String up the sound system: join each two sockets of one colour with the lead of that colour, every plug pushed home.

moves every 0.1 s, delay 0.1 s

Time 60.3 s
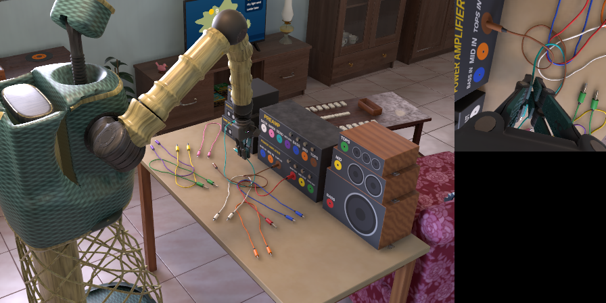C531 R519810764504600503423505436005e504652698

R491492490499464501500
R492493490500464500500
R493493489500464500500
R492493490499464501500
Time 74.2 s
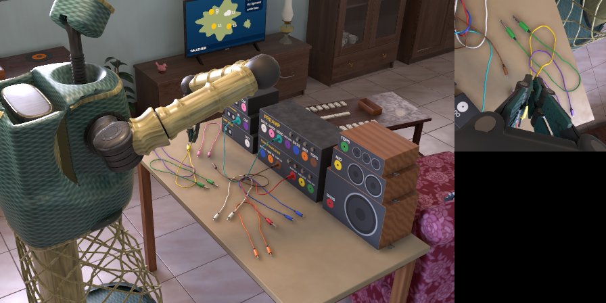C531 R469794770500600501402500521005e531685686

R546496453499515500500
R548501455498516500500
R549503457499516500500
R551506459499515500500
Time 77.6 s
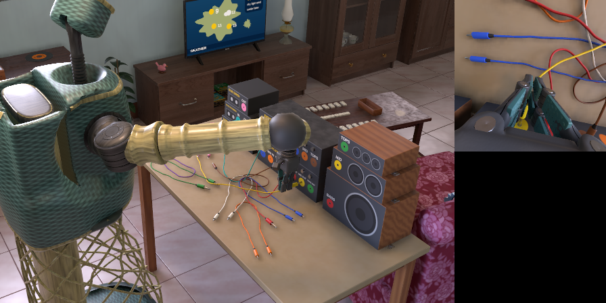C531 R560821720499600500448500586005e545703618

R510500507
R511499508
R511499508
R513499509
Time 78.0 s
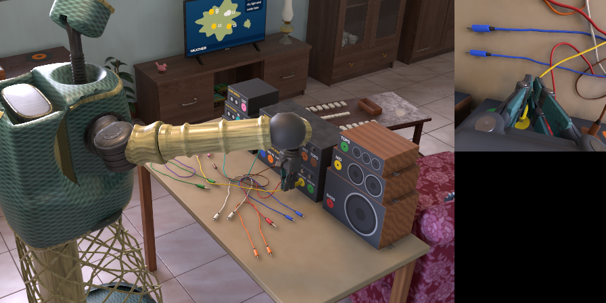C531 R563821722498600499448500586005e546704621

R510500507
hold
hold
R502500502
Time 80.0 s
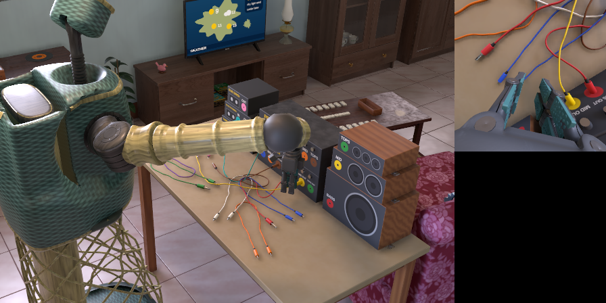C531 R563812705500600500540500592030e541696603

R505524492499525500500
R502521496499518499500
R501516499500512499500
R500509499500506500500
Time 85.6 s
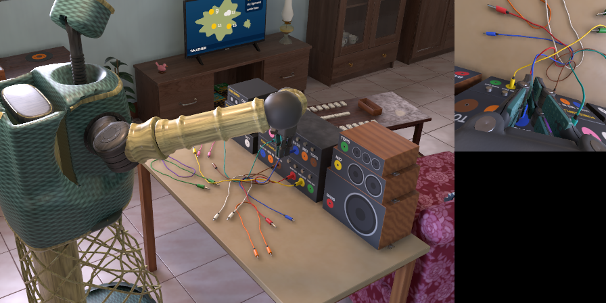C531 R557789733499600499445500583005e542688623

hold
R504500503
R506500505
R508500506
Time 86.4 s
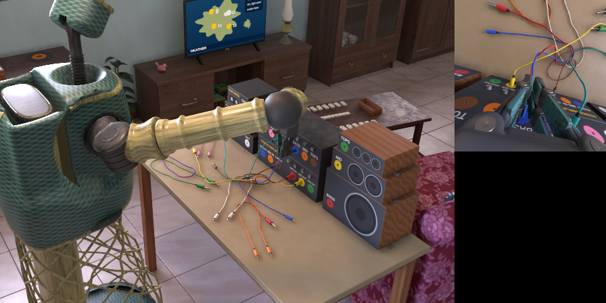C531 R559789734498600499445500583005e542688625

hold
R507499505
hold
R504499503
R500499500501500498524
R499499500
R499499500501500499500
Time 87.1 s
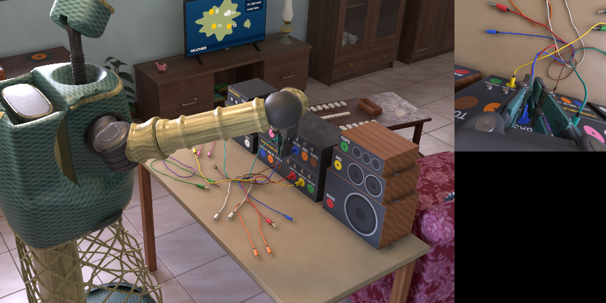C531 R559789734499600499445500583010e542688624

hold
R499497499
R497487496500503500500
R493475490500508500500
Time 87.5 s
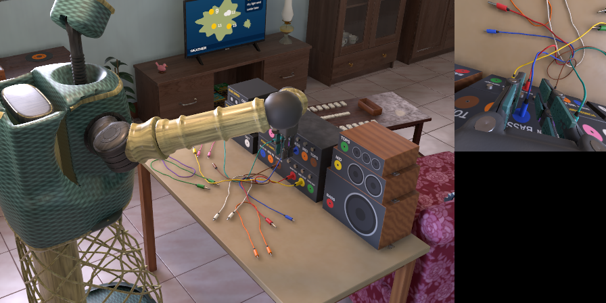C531 R558788733499600500445500584030e542688624

R488469474500515500500
R484472459500522500500
R484484447500527500500e486496445
R484498442499531500500
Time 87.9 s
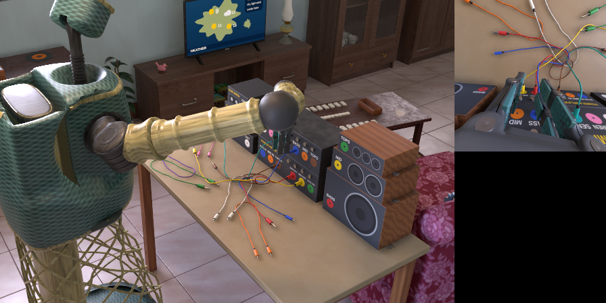C531 R553776720500600500469500595030e538682610

R485510442499533500500
R486516444500534500500
R487521447500535501500
R488525449499535501500
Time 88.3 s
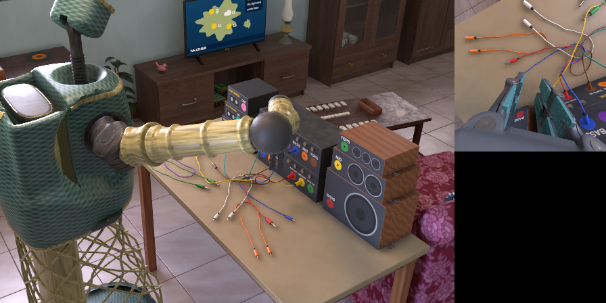C531 R547781695500600501518499598030e531685585

R489529451499534500500
R489531453499534500500
R489534453499534500500e480535457
R489537454499534500500e478540458
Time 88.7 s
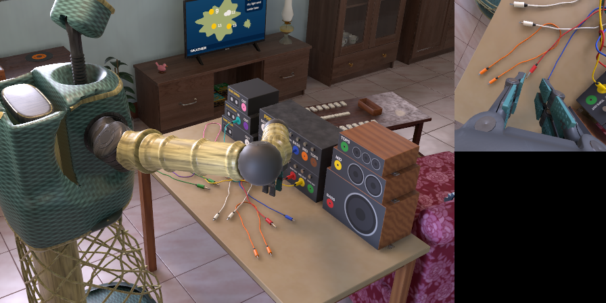C531 R543794674500600501565499576030e523696564

R489541456499533500500
R490543459499530500500
R492542466499525500500
R494539474499519500500
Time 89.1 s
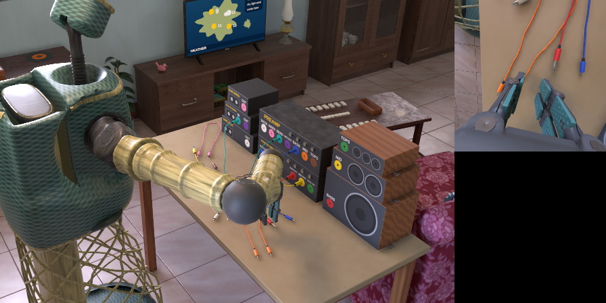C531 R539812655500600501593500538030e513713546

R496530484500512500500
R497521492500506500500
R498511497
R499505499
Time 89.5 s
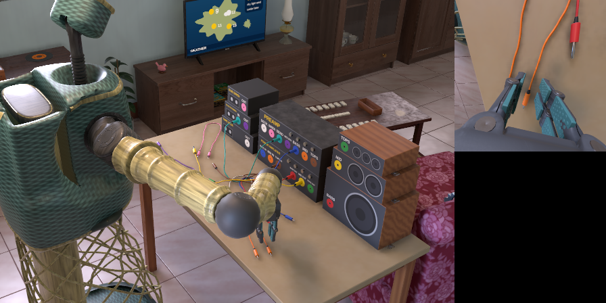C531 R537824649499600501597500523030e509721541

hold
hold
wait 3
R499499501
R499499502
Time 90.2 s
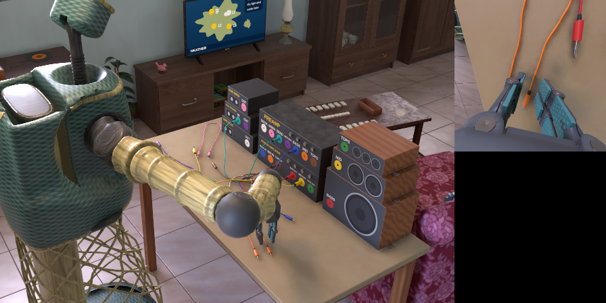C531 R537825649500600500597500523030e509721541

hold
hold
hold
R501505502500500500488
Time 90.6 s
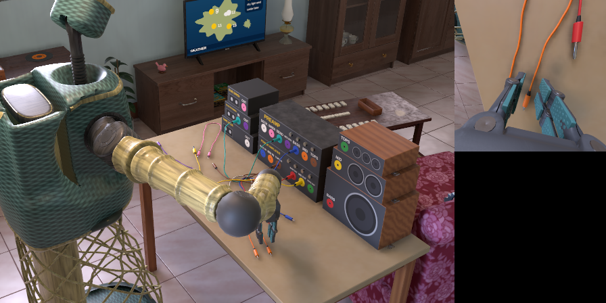C531 R537825649500600500597500523030e510720542

R502511504
R502512503
R501511501
R500508500500499499500
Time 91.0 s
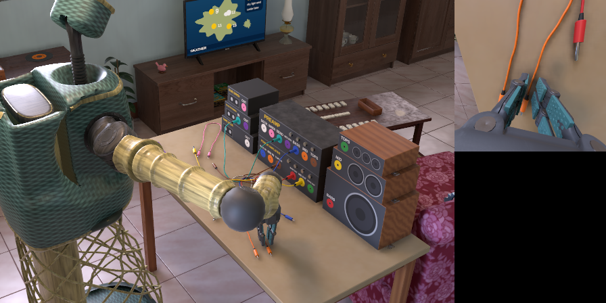C531 R538829650499600500597500523018e513718545

R499504500
R499502501500500500500
hold
hold
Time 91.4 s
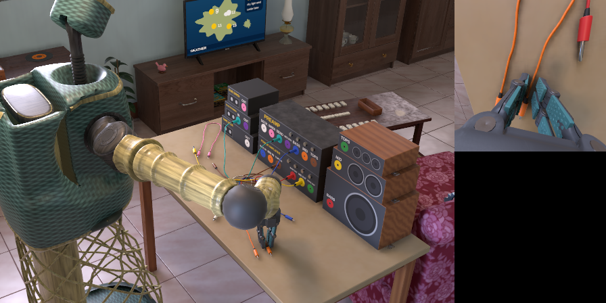C531 R538831650500600500597500523018e514718546

R499500500500500500482
hold
hold
hold
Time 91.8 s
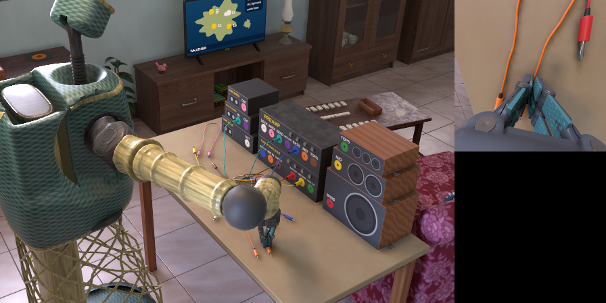C531 R538831650500600500597500523005e514718546

hold
hold
R500492501500499500500
R499478502500497500500
R497463507500492500500
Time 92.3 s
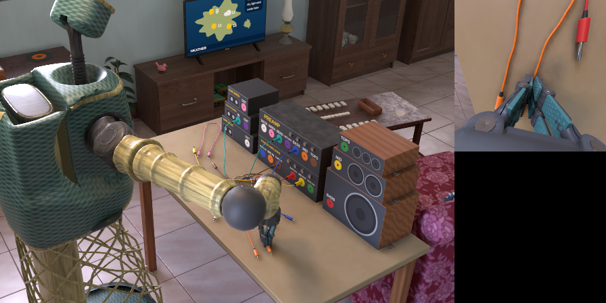C531 R538829650500600500597500525005e513718546

R494451513500487500500
R491447521499482500500
R489450529499479501500e513476516
R487455539499477501500
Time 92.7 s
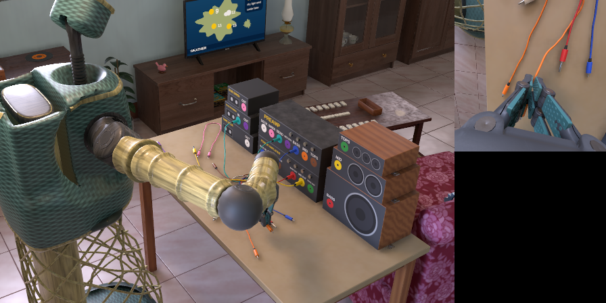C531 R535808657501600500589499545005e511716543

R485463546500475501500
R485472552500474500500
R486480556501473500500
R487489559501472501500
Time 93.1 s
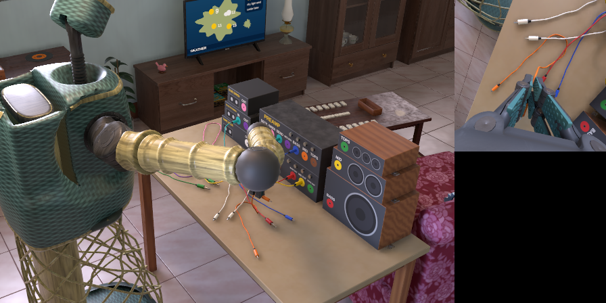C531 R529793677501600499566500575005e522698561

R488497560501471501500
R490504561501471501500e525482570
R492509561501471500500e523491569
R495514560501472500500
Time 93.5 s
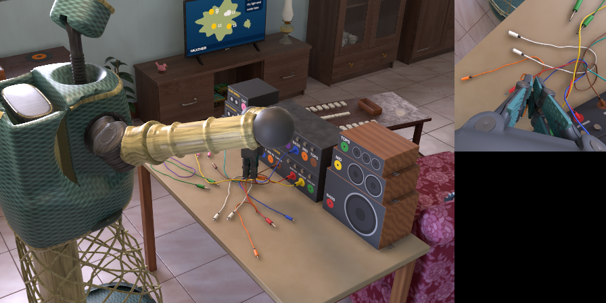C531 R524793702500600499528501596005e534685591

R496518559501472500500
R498522558501473501500
R500525557501474500500
R503527555502475500500
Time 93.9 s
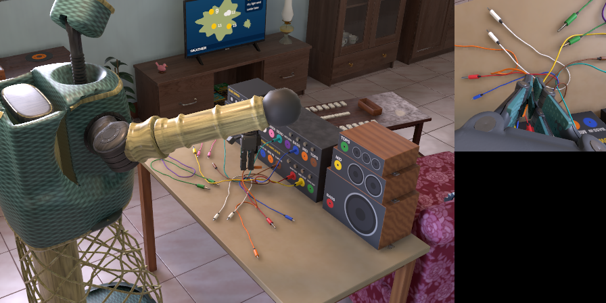C531 R522801728499600499487501599005e541685622

R505529554502476500500
R508530551501479500500
R511530548501482499500
R513526541501486499500
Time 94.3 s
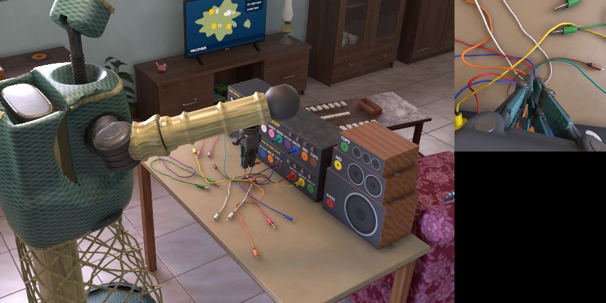C531 R524813750499600499455501589005e544694647

R515519531501491500500
R515511521501496500500
R514506513
R510502506
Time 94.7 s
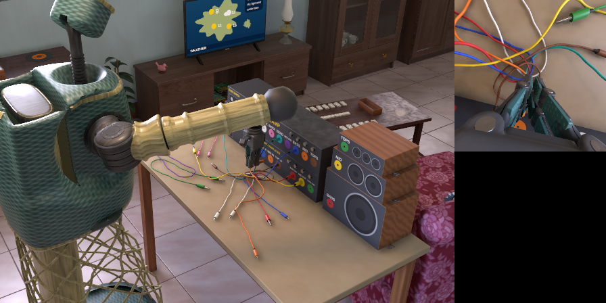C531 R530820763499600499445500584005e544701660

R504501502
hold
hold
R500501500500499500500
hold
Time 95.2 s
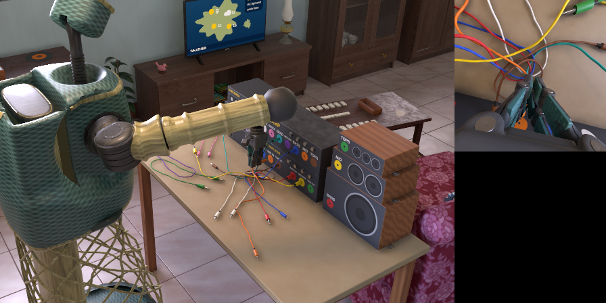C531 R532820764500600500445500584005e544702661

R500500500
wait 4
R500501500
hold
hold
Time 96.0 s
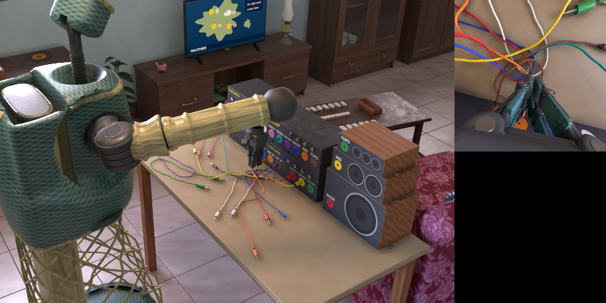C531 R532820764500600500445500583005e544702661

hold
R502501501
R504501503
R505501504
R506500504
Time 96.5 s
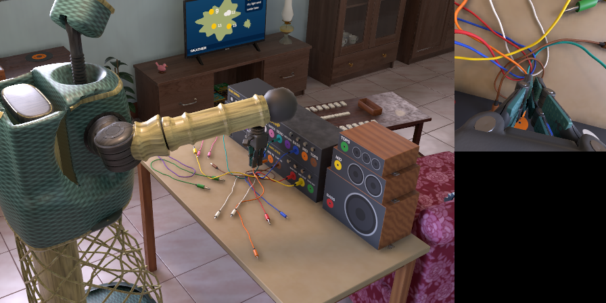C531 R533821764500600500445500583005e544703661

R506500504
R505500503
R503500502
hold
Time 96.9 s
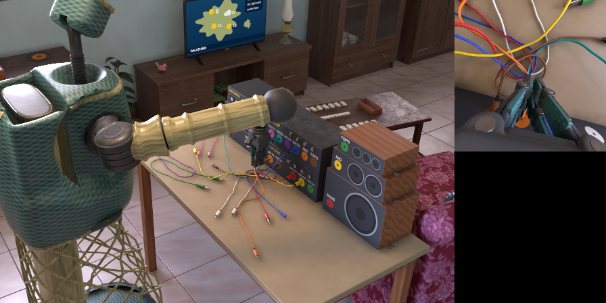C531 R535821765500600500445500583005e544704662

hold
R504500503
R507500505
R508500506
R508500506
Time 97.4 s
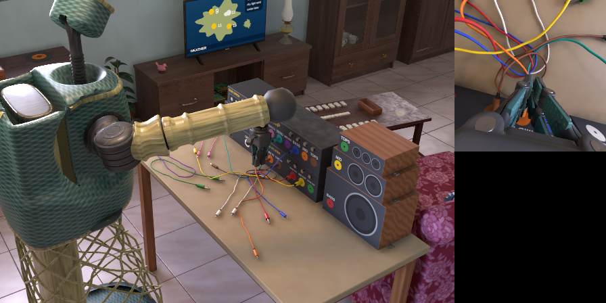C531 R536821766500600499445500583005e544704663

hold
R506501504
hold
hold
